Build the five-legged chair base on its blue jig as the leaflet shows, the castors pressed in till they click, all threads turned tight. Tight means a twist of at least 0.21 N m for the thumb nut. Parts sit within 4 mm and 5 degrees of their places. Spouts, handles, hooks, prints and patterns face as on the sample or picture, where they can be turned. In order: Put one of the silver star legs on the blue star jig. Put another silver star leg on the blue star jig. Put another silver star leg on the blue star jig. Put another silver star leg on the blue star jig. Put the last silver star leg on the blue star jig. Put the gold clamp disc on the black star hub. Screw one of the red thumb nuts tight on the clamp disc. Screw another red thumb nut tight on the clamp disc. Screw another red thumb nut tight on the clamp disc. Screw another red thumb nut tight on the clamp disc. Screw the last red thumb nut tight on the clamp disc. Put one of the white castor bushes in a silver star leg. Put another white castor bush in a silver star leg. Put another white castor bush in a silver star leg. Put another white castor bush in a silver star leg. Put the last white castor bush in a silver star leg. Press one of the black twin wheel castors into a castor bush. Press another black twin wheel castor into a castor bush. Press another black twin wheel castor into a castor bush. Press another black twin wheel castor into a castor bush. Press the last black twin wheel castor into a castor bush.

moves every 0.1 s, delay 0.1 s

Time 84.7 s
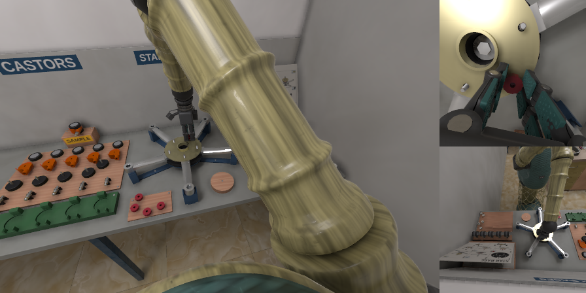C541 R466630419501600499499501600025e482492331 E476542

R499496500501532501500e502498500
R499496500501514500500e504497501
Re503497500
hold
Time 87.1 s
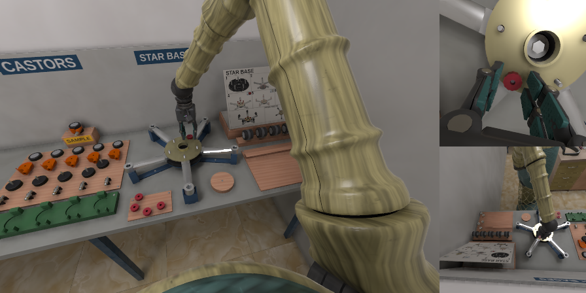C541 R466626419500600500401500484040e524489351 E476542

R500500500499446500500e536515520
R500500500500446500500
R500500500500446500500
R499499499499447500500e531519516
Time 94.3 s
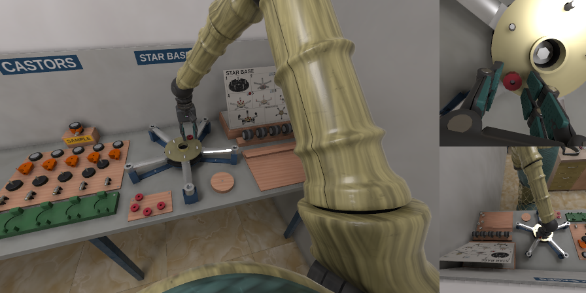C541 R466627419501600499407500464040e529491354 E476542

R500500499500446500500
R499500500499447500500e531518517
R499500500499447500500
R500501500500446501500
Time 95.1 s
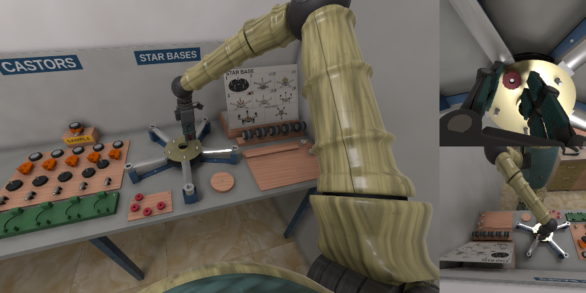C541 R466626419500600500544500410040e554506368 E476542

R500499499499447500500
R500500500500447501500
R499502500500451501500e514519508
R499505499500464500500
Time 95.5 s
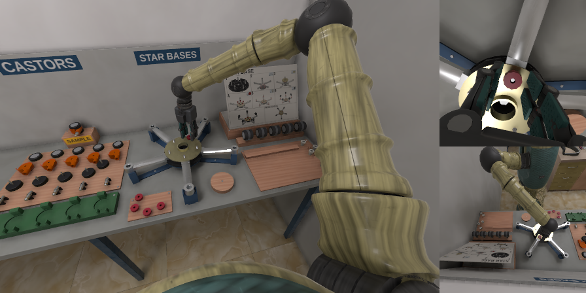C541 R466627419500600499596500472040e562515372 E476542

R500507500500479500500
R500504500500491500500
hold
R499500499
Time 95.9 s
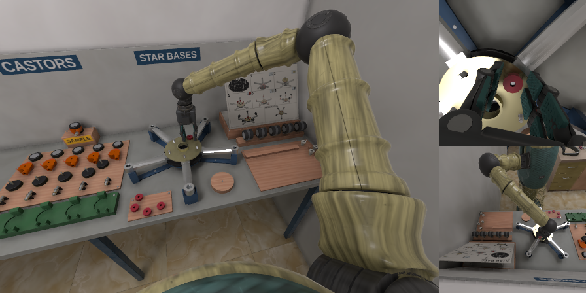C541 R466629419500600499600500509040e564520374 E476542

R499500499501500500477
hold
R500500500500500500500
hold
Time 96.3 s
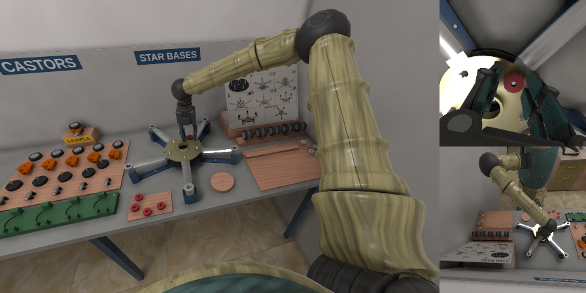C541 R465629419500600500600500509040e564519374 E476542

hold
hold
R499499499500507500500
R499499499500527501500e496493497
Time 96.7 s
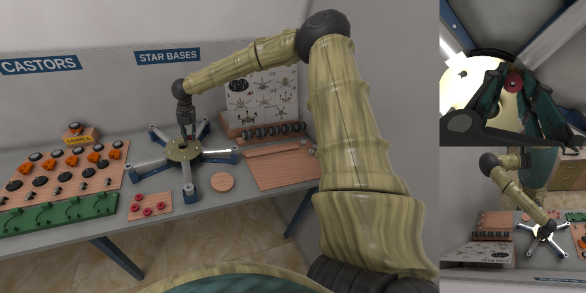C541 R466629419500600500600500507026e564519374 E476542

R499499499500545501500
R499500499500552500500e487483492
R499500499500552500500
R500499499500553500500e485481491
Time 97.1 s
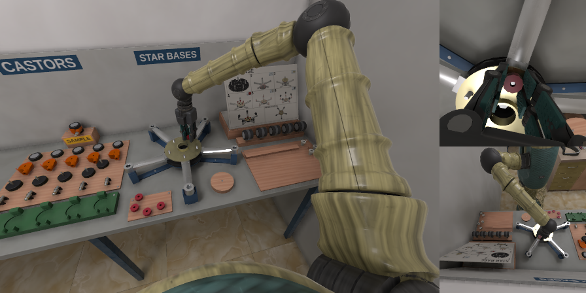C541 R466629419500600499583500445026e558512371 E476542

R500499499501553500500
R500500499501553500500
R500500499501553500500e479481488
R500499499501553500500
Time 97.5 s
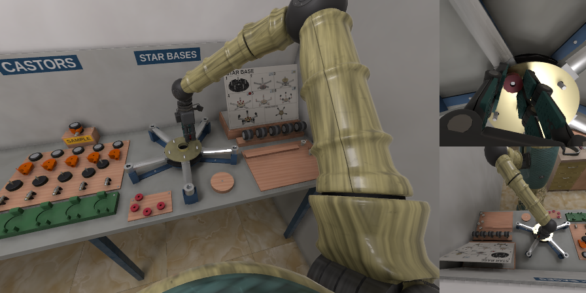C541 R466629419500600499517499402026e550504366 E476542

R500499499501553500500
R500499499501552500500
R500499499501553500500e471482484
R500499498501553499500
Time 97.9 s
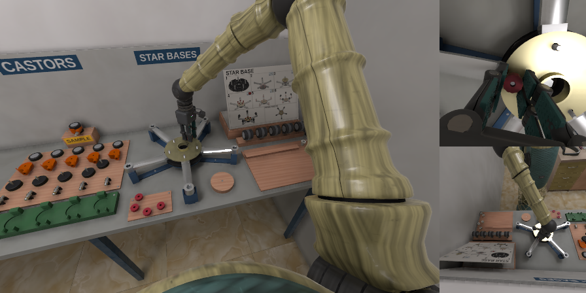C541 R466629419500600500449499414026e541498362 E476542

R500499498500553499500
R500499498500552500500
R500499498500553499500e466488482
R500499498500553499500
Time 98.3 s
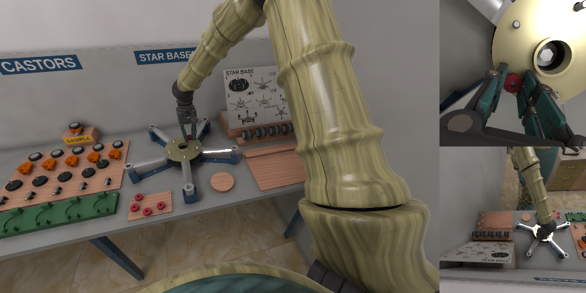C541 R466629419500600500403500478026e528491354 E476542

R500499498500552500500
R500499498500552500500
R500499498500553499500e464497481
R500499498500553499500
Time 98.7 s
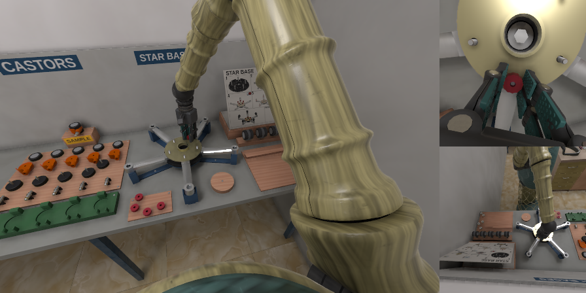C541 R466630419500600500416500555026e513488347 E476542

R500499498500552500500
R500499499500553500500
R499499499500552500500
R499499499500553499500e464507481
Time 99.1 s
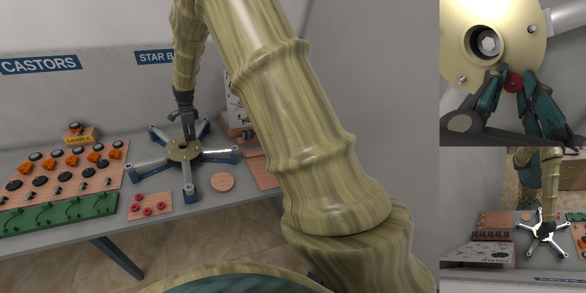C541 R466630419500600500493500600026e494489337 E476542

R499499499500546499500
R499499499500526500500
hold
hold
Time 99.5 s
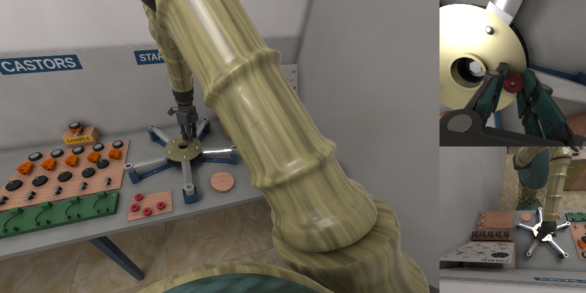C541 R466630419500600500545500589026e486491333 E476542

R500499499500499500514
hold
hold
hold
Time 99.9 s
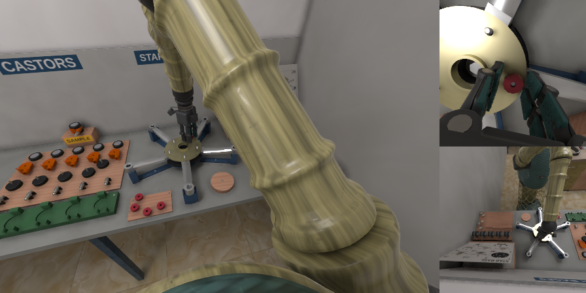C541 R466630419500600500544500590040e486491333 E476542

hold
R500497500500494500500
R500493500500486500500
R500493500499472500500
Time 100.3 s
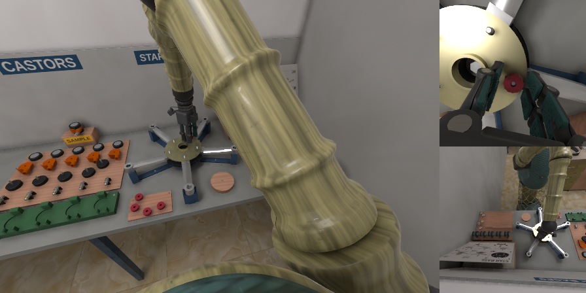C541 R466629419500600500541500591040e487490333 E476542

R500497500499457499500
R500500500500449500500
R500500500500447500500
R500499499500446500500e538497520
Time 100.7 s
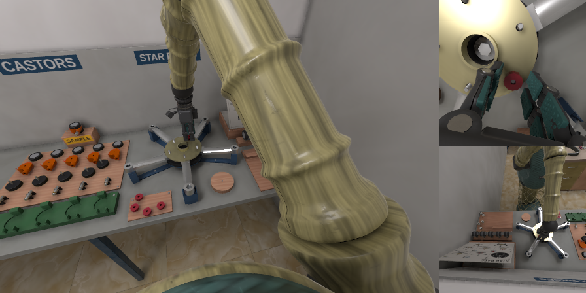C541 R466628419501600499483501599040e497487338 E476542

R500499500499446500500
R500500500499446500500
R500500500500446500500
R499499499500447500500
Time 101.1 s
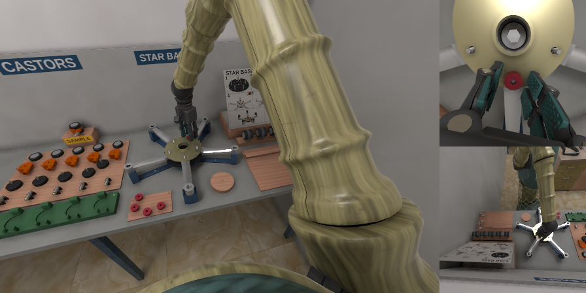C541 R466627419501600499410501544040e516488348 E476542

R499499499499447500500e538509520
R500501500499446500500
R501501500499446501500
R499500499500447501500
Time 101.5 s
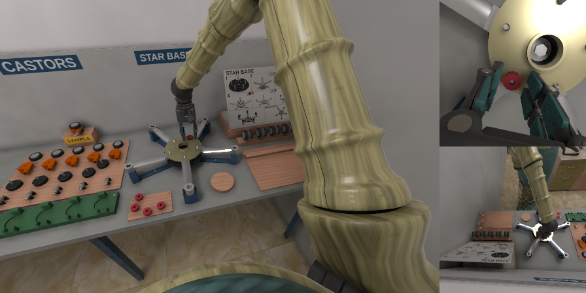C541 R466627419501600499407500463040e532492356 E476542

R499499499500447500500
R500500500500446500500e532519518
R500500500499446500500
R500501500499447500500
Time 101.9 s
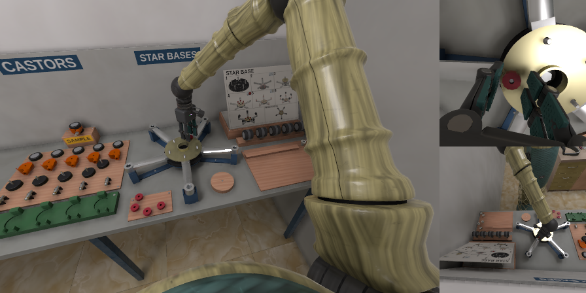C541 R466627419500600500454500411040e543497362 E476542

R499500499500446501500
R499500499500446501500e525521513
R500499500500446500500
R500500500500447500500e520522512
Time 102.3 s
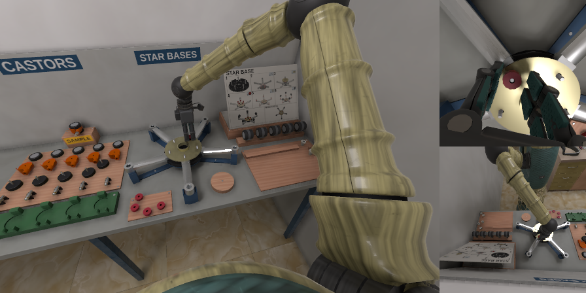C541 R466627419500600499535500406040e554506368 E476542

R499500499499447500500
R500500499499446500500
R500500500500446501500e515519508
R500503500500457501500
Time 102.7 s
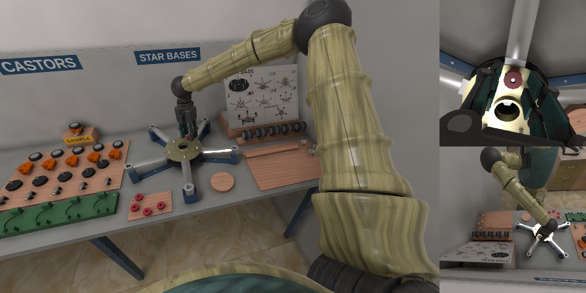C541 R466627419500600499596499472040e564517373 E476542

R500507499500472500500
R499506499501486500500
hold
R500500500500499500500
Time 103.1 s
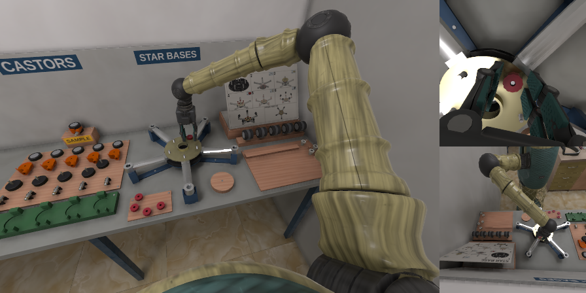C541 R466629419500600500600500509040e565520374 E476542

R500500500500500500477
hold
hold
hold
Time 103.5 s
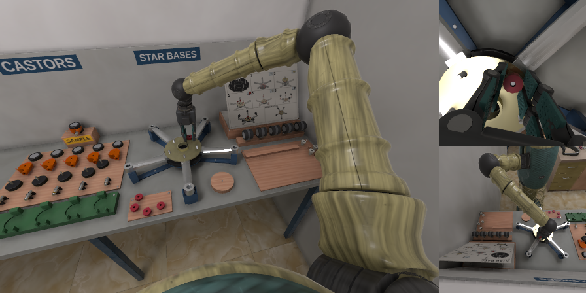C541 R466629419500600500600500509026e565520374 E476542

hold
R499500499500516500500e498497499
R499500499500538500500
R499500499500550500500e489485494
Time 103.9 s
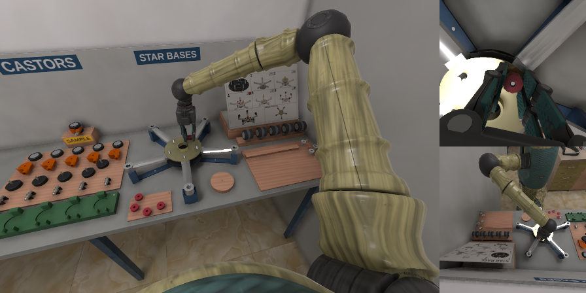C541 R466629419500600500600500491026e563518373 E476542

R499500499500553500500
R500500499500552500500
R500500499500552500500e484481490
R500500499501553500500
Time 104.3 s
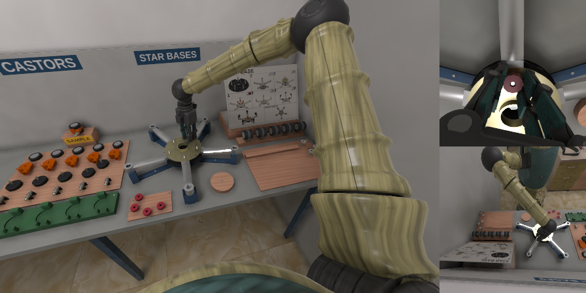C541 R465629419500600500570500429026e558512371 E476542

R500500499501553500500e480480489
R500500499501552500500
R500500499501552500500
R500500499501553500500
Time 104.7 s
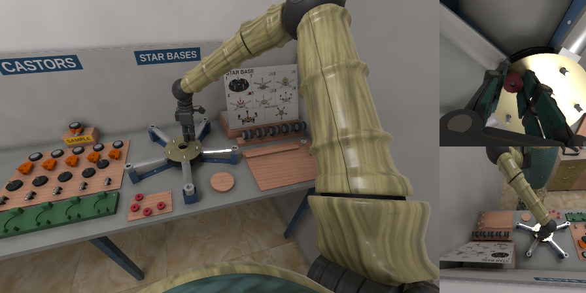C541 R466629419500600500487500401026e547502365 E476542

R500500499500553500500e472482485
R500500498500552499500
R500500498500552499500e469484483
R500500498500553500500
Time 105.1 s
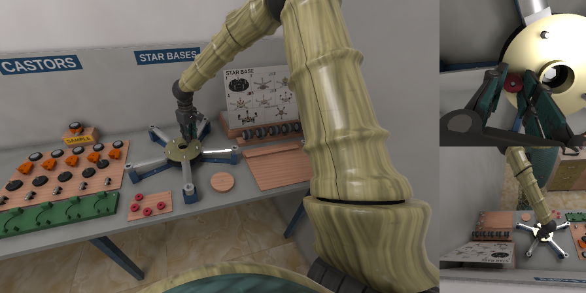C541 R466629419500600500419500441026e534494358 E476542

R500500498500553500500
R500500498500553499500
R500500498500553499500e466491482
R500500498500553500500
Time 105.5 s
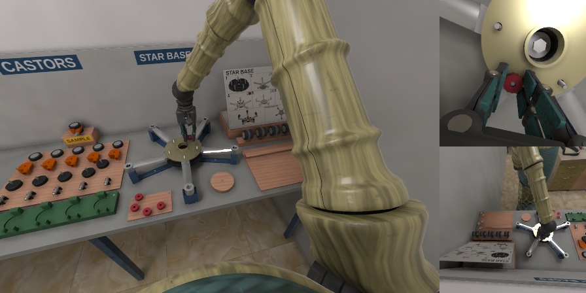C541 R466630419500600500400500508026e523490352 E476542

R500499498500552500500
R500499498500552500500
R500499499500553500500
R500499499500553500500e465501482
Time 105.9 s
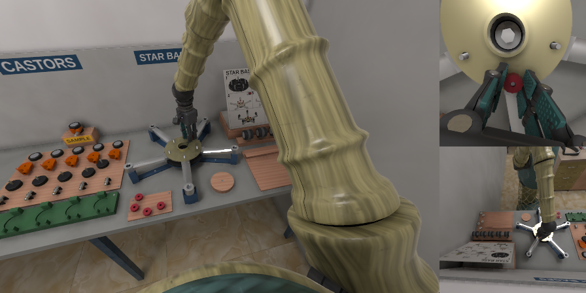C541 R466630419500600500445500584026e504488342 E476542

R499499499500552500500
R500499499500552500500
R500499499500551500500
R499499499500536499500e476506488
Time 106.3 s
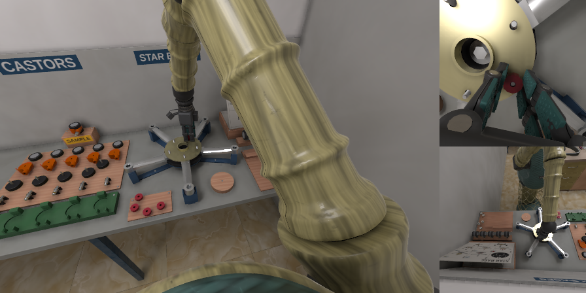C541 R466630419500600500523501597026e489490335 E476542

R499499499500515499500
hold
hold
R500499499500499500514
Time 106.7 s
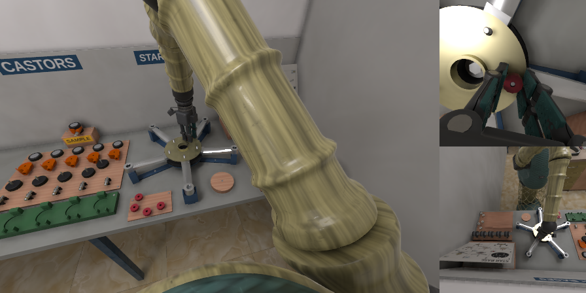C541 R466630419500600499545500589026e487491334 E476542

hold
hold
R500500500
R500499500500497500500
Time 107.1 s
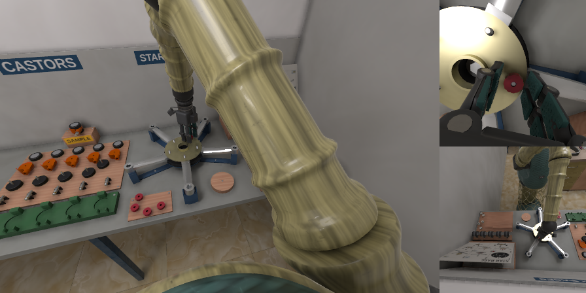C541 R466630419500600499545500590040e487490334 E476542

R500495500500491500500
R500492500500480500500
R500495500499464500500
R500499500499452500500
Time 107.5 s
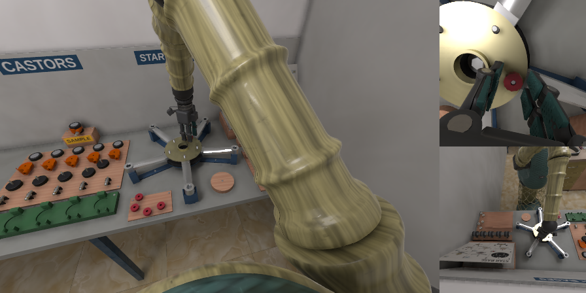C541 R466628419500600500529500596040e490489334 E476542

R500500500500446500500
R500499500500446500500e537497519
R500499499500447500500
R500500500500446500500
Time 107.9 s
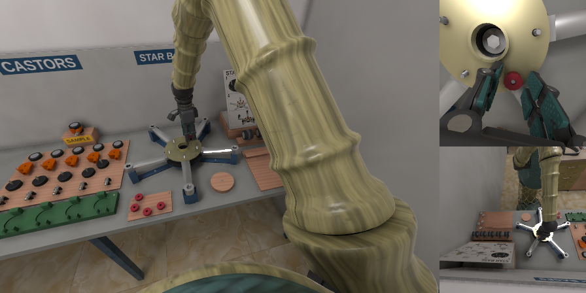C541 R466628419501600499453501589040e505487342 E476542

R500500500499446500500
R500500500499447500500e537506520
R500500499500446500500
R500500499500447500500
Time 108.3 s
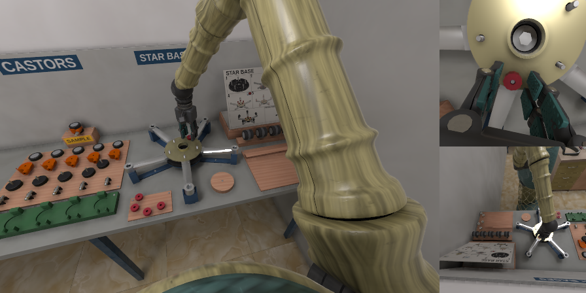C541 R466628419501600500401501515040e524489352 E476542

R499500499499447500500e536513519
R499500500499446500500
R501500501499446501500
R500500500500447501500
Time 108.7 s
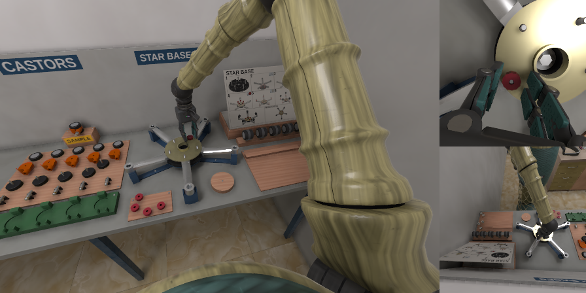C541 R466627419501600499416500445040e535494358 E476542

R499500499500447500500e530519516
R499500499500446500500
R500500500500446500500
R500500499499446500500
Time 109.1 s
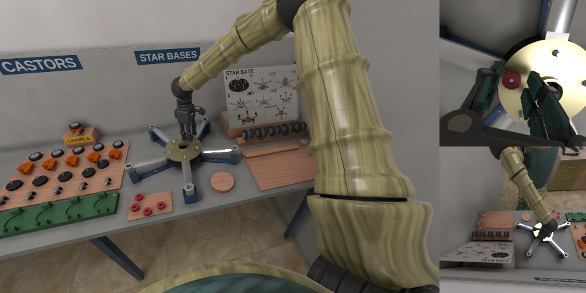C541 R466627419500600500483500401040e549502365 E476542

R499500499499447500500e523522513
R500500500500446501500
R501500500500446501500
R499500499500446500500e516520509
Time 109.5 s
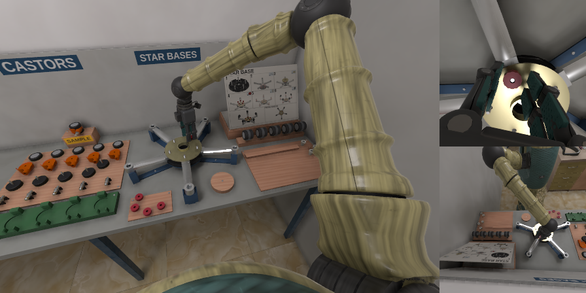C541 R466627419500600499562499421040e558511370 E476542

R498500499500446500500
R500502500499451500500
R500505500500465500500
R500507500501480500500e505512505
